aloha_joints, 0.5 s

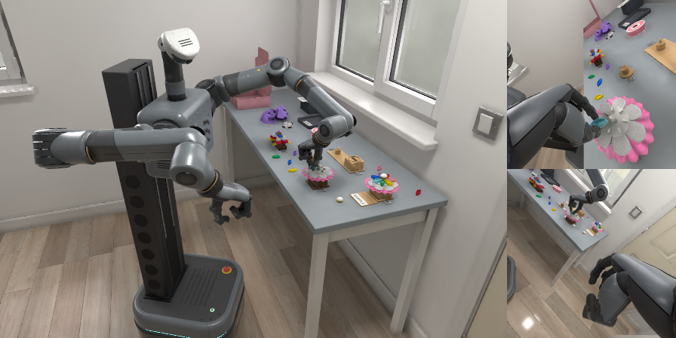R joints 89 147 -81 135 136 -64 -40, 343 -406 203, -1 0 -100, 74 67 0, 8, tips 17 29 108, 25 63 109, 6 44 75, -13 40 67. L joints 106 39 -112 72 -59 105 -3, 511 113 94, 0 0 -100, 71 -71 0, 3, tips 16 -32 123, 24 -58 125, 6 -45 64, -14 -43 57. Torso joints 529. Base. Camera 546 -1100 757, -18 85 -49, 98 20 -1
[1.847, 0.672, -1.951, 1.255, -1.037, 1.833, -0.044, 0.03, 0.016, -0.032, 0.123, 0.024, -0.058, 0.125, 0.006, -0.045, 0.064, -0.014, -0.043, 0.057, 1.557, 2.558, -1.419, 2.353, 2.373, -1.118, -0.695, 0.08, 0.017, 0.029, 0.108, 0.025, 0.063, 0.109, 0.006, 0.044, 0.075, -0.013, 0.040, 0.067, 0.529, 0.000, 0.000, 0.000]

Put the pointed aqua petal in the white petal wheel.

[1.835, 0.674, -1.953, 1.255, -1.032, 1.824, -0.025, 0.00, 0.019, -0.041, 0.121, 0.023, -0.049, 0.122, 0.006, -0.045, 0.064, -0.013, -0.042, 0.057, 1.557, 2.558, -1.419, 2.353, 2.372, -1.118, -0.694, 0.08, 0.017, 0.029, 0.108, 0.026, 0.063, 0.109, 0.006, 0.044, 0.075, -0.013, 0.040, 0.066, 0.529, 0.000, 0.000, 0.000]
